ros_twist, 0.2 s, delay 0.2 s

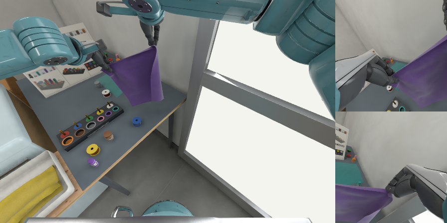R 596 56 339, 28 7 -96, 95 -13 27, 0, tips 11 50 121, 18 47 123, 3 54 125. L 567 218 264, 33 -23 -91, -90 -36 -24, 0, tips 14 -38 125, 20 -50 126, 5 -48 126. Base. Head 0 50. Camera 145 0 518, 64 0 -77, 0 -100 0

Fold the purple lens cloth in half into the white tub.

right_twist: {linear: {x: -0.024, y: 0.001, z: -0.009}, angular: {x: 0.00, y: 0.00, z: 0.00}}
right_gripper: {position: 0.000}
right_thumb: {thumb_x: 0.000, thumb_y: 0.000, thumb_z: 0.000}
right_index: {index_x: 0.000, index_y: 0.000, index_z: 0.000}
right_middle: {middle_x: 0.000, middle_y: 0.000, middle_z: 0.000}
left_twist: {linear: {x: -0.053, y: 0.022, z: 0.078}, angular: {x: 0.41, y: 0.07, z: -0.01}}
left_gripper: {position: 0.000}
left_thumb: {thumb_x: 0.000, thumb_y: 0.000, thumb_z: 0.000}
left_index: {index_x: 0.000, index_y: 0.000, index_z: 0.000}
left_middle: {middle_x: 0.000, middle_y: 0.000, middle_z: 0.000}
cmd_vel: {linear: {x: 0.000, y: 0.000}, angular: {z: 0.00}}
head: {pan: 0.00, tilt: 0.00}
